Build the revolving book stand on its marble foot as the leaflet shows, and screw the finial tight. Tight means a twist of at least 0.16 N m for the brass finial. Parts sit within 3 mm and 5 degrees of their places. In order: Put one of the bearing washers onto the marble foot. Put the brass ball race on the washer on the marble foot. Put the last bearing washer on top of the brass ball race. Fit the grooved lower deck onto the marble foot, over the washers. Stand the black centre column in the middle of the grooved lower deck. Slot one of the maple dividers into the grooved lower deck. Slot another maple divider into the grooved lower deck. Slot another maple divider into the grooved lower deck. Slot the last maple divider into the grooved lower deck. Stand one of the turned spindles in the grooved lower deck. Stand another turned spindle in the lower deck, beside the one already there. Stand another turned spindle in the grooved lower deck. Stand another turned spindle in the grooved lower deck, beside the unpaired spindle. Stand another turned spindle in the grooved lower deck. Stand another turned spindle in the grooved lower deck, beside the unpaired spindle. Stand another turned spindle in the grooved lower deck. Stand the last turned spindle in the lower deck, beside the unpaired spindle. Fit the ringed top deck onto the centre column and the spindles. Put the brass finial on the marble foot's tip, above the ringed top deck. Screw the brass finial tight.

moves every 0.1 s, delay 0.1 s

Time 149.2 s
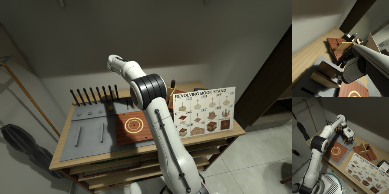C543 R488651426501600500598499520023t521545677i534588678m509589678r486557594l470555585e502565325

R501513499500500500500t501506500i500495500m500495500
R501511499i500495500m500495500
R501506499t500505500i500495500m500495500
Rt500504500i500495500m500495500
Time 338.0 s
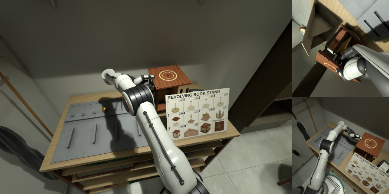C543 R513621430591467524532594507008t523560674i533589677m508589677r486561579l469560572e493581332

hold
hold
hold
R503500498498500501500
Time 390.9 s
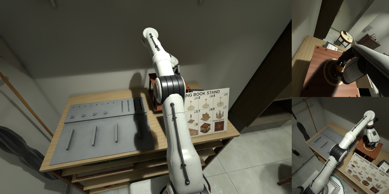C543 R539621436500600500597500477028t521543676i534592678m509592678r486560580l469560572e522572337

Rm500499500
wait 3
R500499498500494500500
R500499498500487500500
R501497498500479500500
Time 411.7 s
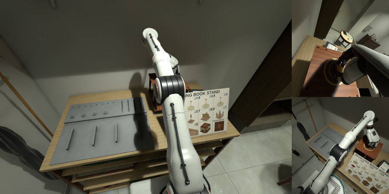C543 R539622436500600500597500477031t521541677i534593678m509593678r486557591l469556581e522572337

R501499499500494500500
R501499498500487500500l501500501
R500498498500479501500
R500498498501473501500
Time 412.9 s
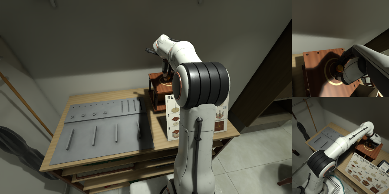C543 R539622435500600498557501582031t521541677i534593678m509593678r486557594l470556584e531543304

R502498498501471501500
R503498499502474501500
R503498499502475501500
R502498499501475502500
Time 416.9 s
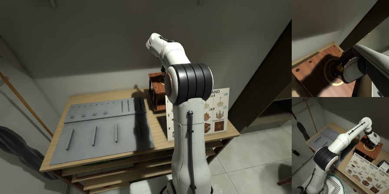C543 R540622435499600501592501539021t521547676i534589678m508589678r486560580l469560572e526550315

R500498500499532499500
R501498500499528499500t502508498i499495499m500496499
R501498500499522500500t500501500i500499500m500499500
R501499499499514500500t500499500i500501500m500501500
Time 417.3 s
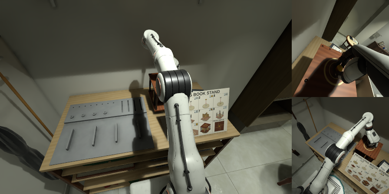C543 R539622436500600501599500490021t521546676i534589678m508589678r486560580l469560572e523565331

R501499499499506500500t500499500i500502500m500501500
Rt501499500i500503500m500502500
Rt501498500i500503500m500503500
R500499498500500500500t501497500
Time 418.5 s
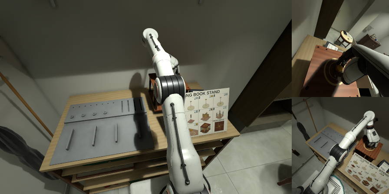C543 R539622436500600500597500477031t521541677i533592678m509593678r486557589l469556581e522572337

Rr500500503
Rl501499501
Rr500500502
R501499499500498500500
R501499498500492500500
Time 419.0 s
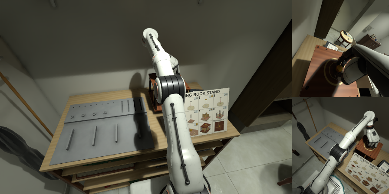C543 R539622436500600500597500477031t521541677i533592678m509593678r486557593l470555585e522572337

R501498498500485500500
R500498498500477500500
R499499499501471500500
R499499498501467501500
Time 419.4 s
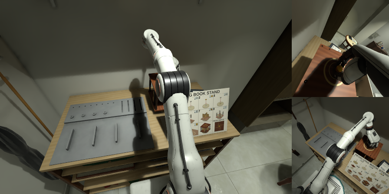C543 R540622436500600499600500499031t521541677i533592678m509593678r486557594l470555585e523563329

R500498497501464501500
R500498498502462501500
R500498498502459501500
R501498497501457501500
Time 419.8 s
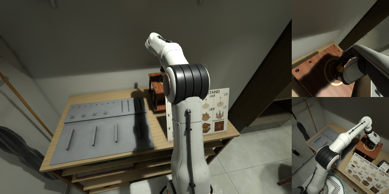C543 R539623436500600499586501550031t521541677i533592678m509593678r486557594l470555585e527548313

R502497497502461501500
R501498498502468501500
R501498498502471501500
R502499499501472501500
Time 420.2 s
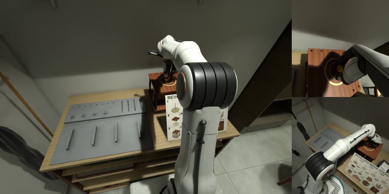C543 R539622435501600498544501590031t521541677i533592678m509593678r486557594l470555585e532542302

R503498498501474501500
R502498499501475502500
R502499499501475502500
R502499499501475501500
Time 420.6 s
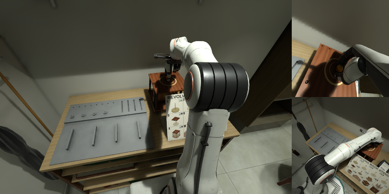C543 R540622435501600499505501600031t521541677i533592678m509593678r486557594l470555585e536541301

R502499499500474501500
R501499499500473502500
R501500499500472502500
R502499499500470501500
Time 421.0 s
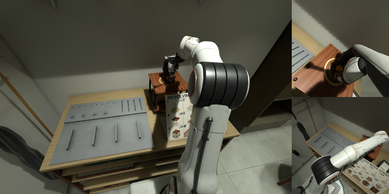C543 R540622435501600499466501594031t521541677i533592678m509593678r486557594l470555585e540544305

R502499500500466501500
R501500500499463502500t500501500i500497500m500499500
R501501499499463502500t500505500i500494500m500495500
R501500499499465501500i500493500
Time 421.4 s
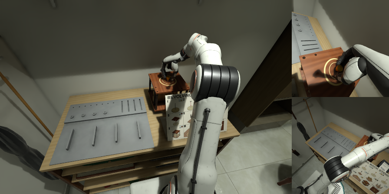C543 R540622435501600501424501565030t521541677i533592678m509593678r486557594l470555585e545552317

R501500499498470501500t500505500i500499499m500494500
R501500499498478501500t500501500i500496499m500498499
Rt501506498i499494498m499497498r500500499l500500499
R500500498498503500500t501511497i499490498m499495498r500500496l501500496
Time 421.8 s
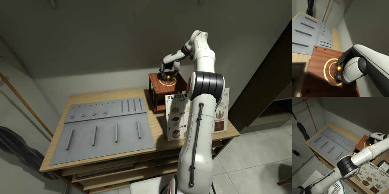C543 R540622436500600501404500526024t521544677i534589679m509589679r486557594l470555585e549566331

R500500498499517500500t501515495i498489497m500493497
R500499498500528500500t502514496r500500496l501501496
R501499497500534500500r500500496l501501496
R500499497501536500500m500493497r500500496
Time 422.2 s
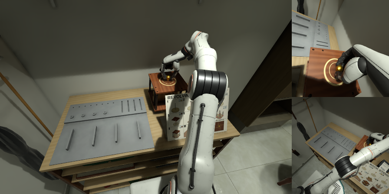C543 R540622436500600499411501546021t520546676i534587679m509588678r486557590l470556581e548559325

R500498497502538500500r500501496l500501497
R500498497502536499500r499501496l500501497
R500498497501531499500
R499498498501528499500r499501496l500501497
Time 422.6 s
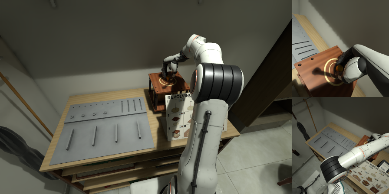C543 R540622435499600499448501586021t520546676i534587679m509589678r486557584l470557576e542547310

R499498498501528499500
R499498498501526499500
R499498498501525498500t504514496r500502499l500501499
R499498498501525498500
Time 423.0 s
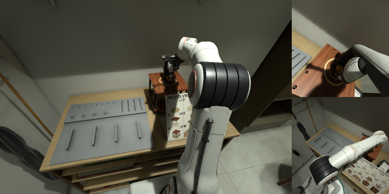C543 R540623435498600499488501599021t520546676i534587679m509589677r486558581l469558573e538542302

R499498498500525499500
R498498498500526499500m499493498r499502499
R498498499500527499500
R498498499500528499500
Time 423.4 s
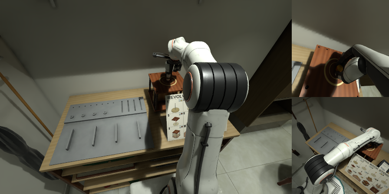C543 R540623435499600500526501597021t521546676i534588679m509589678r486560580l469559573e534541300

R498498499500530499500
R498498499500537499500
R498498500499542499500
R498498500499542499500
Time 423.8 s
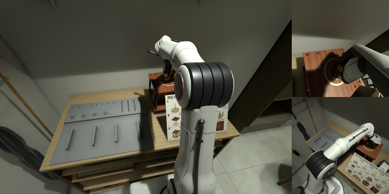C543 R540623435498600501568501573021t521546676i534588679m508588678r485561580l469559573e530543305

R499498500499540499500
R499498500499538499500
R499498500499535499500
R500498500498532499500t503513497
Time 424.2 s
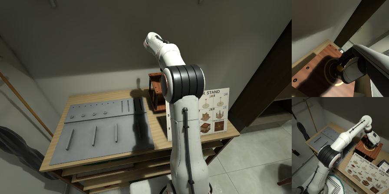C543 R540623435499600501598500521021t521546676i534588679m508588678r485561580l469559573e525554320

R500498500499527500500t501506499i499495499m500497499
R500498499499519500500t499500500i500501500m500501500
R500499499499512500500t501499500m500501500
Rt501499500i500502500m500502500
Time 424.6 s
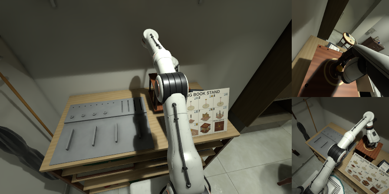C543 R539622436500600501598500481023t520545677i534588679m508589678r485561580l469559573e522569335

R500500498t501498500i500502500m500502500
Rt500497500i500503500m500503500
Ri500503500
Rr500499501l500499501
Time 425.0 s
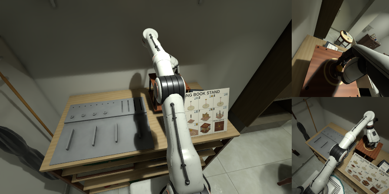C543 R539622436500600500597500477028t521543677i534591679m508592678r485561580l469559573e522572337

Rr501496504l501497504
Rt500499500i499500499r501497509l501496505
Rr500500507l501498507
Rr500500504l501500505
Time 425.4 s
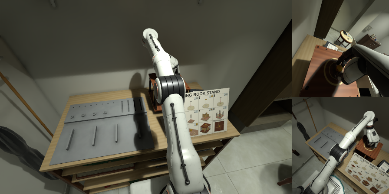C543 R539622436500600500597500477031t521541677i534593679m508593678r486557584l469556576e522572337

Rr500500503l501499504
Rr500500503l501500503
R501499499500498500500r500500503
R501499499500493500500i500499500r500500503l500501502
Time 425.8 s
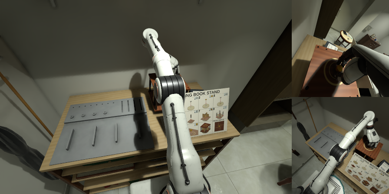C543 R539622436500600500597500477031t521541677i533593678m508593678r486558590l470555582e522572337

R501498499500486500500
R500498498500477500500
R500499498501471501500
R499498498501466501500
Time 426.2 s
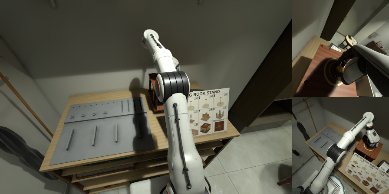C543 R540623436500600499600500498031t521541677i533592678m508593678r486558593l470556584e523563330

R500498498501463500500
R500498498502461501500r500499501
R501498497502458501500
R501497497502456501500
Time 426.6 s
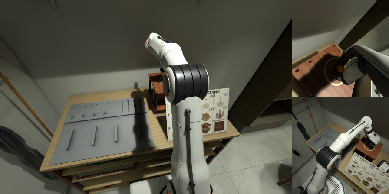C543 R540623436500600498586501550031t521541677i533592678m508593678r486557594l470556584e527549314

R501498497502460501500
R502498498502468501500
R502498499501472501500
R502498499501473501500
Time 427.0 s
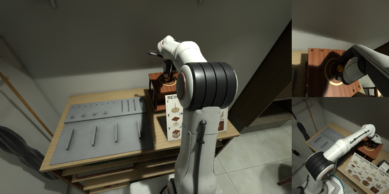C543 R540623435501600498544501590031t521541677i533592678m508593678r486557594l470556584e532542302

R502498498501474502500
R502498498501475502500
R502499499501475501500
R502499499501474501500
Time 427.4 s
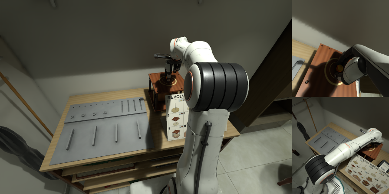C543 R540623435501600498505501600031t521541677i533592678m508593678r486557594l470556584e536541301

R502499499501474502500
R502499499500473502500
R502499500500472501500
R501499500500470501500
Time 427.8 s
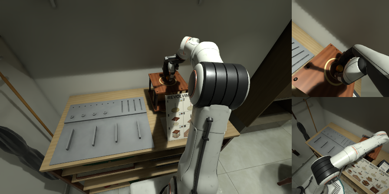C543 R540623435501600499465501594031t521541677i533592678m508593678r486557594l470556584e540544305

R501500499500467502500
R501500499499463502500
R502500500499463501500
R501500500499465501500
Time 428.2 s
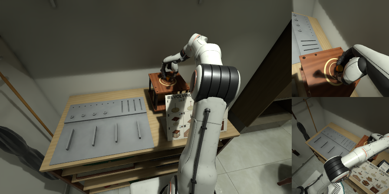C543 R540622435501600500424500565031t521541677i533592678m508593678r486557594l470556584e545552317

R501500499498468501500
R501500499498475501500
R500501499498483501500
R499500498498492501500
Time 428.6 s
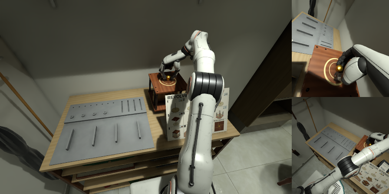C543 R541622436501600501403500524031t521541677i533592678m508593678r486557594l470556584e550567332

R499500498499497500500
hold
R500499498
hold
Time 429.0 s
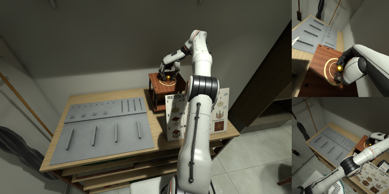C543 R540623436500600500401500516031t521541677i533592678m508593678r486557594l470556584e550572336

hold
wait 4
R499498500t501505500i500495500m501494499
R498497500
R498497500t500505500i500495500m500494500
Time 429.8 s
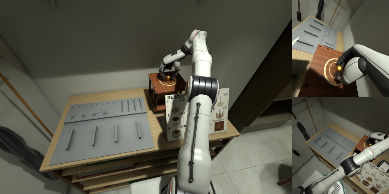C543 R540622436500600500401500516026t521543677i534590678m509590678r486557594l470556584e550572336

Rt500501500i500499500m500499500
Rt501512497i499494498m499496498r500501497l501500498
R500499499500501500500t502524492i498489496m499491495r500500496l501500496
R500499499500507500500t503531489i498485495m499487494r500500496
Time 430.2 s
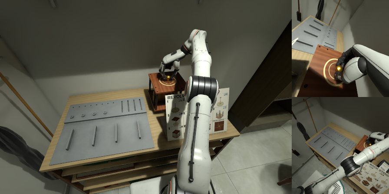C543 R540622436500600500401500516022t522545677i534588678m509588678r486557592l470556583e550573336

R500498499500514500500r500500496l501501496
R499498498501522500500t503530489i497484495m500487495r500500496l501501496
R499498498501528500500r500500496
R499497498501533500500r499501496l500501497
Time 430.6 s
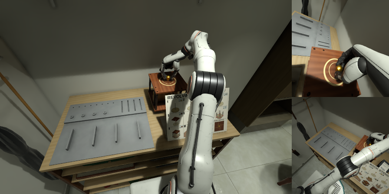C543 R540622436500600499409500541020t521546676i534587678m509587677r487557587l471557578e549564329

R499497499501537499500r499501496l500501497
R499497498502535499500
R499497498502526499500i497485495r500501497l500501497
R499497499502516499500
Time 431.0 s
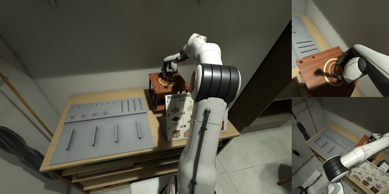C543 R540622436499600498441501581020t521546676i534587678m509587677r486557583l470558575e544549314

R499497499502507499500
Rr499502498l500501499
hold
hold
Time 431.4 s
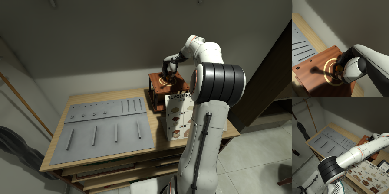C543 R540622436500600500449500586020t521546676i534587678m509586677r486559580l469559572e542546309

R499498499500505500500r500502499
R499498499500511500500
R499498499500519499500
R499498499500525499500
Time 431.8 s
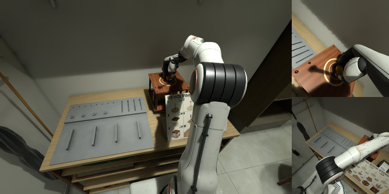C543 R540622436499600499460500591020t521546676i534587678m509586677r486561579l469560572e541545308

R498498498501527500500
R498498498501526499500
R498498499500523499500
R498498499500518499500
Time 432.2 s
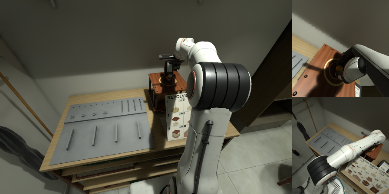C543 R540622435499600500498500600020t521546676i534587678m509587677r486561579l469560572e537542302

R498497499500512499500
hold
R499498499500501499500
hold
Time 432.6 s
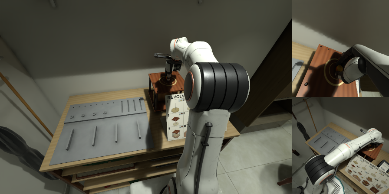C543 R540622435499600500513500599020t521546676i534587678m509587677r486561579l469560572e535541300

hold
R499498499500504500500
R499498499500510500500
R499498499500517500500
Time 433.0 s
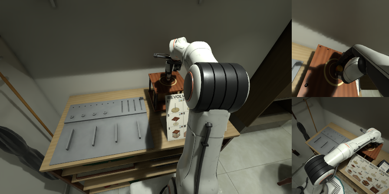C543 R540622435499600500518500598020t521546676i534587678m509587677r486561579l469560572e535541300

R499499499500523499500
R498499499500527499500
R498498500499528499500
R498498500499522499500
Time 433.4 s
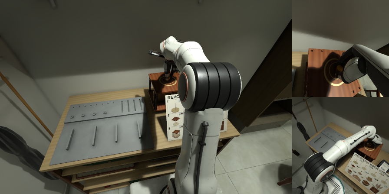C543 R540623435499600501551500586020t521547676i534587678m509587677r486561579l469560572e532542301

R499498500500514499500
R499498499500507499500
hold
hold
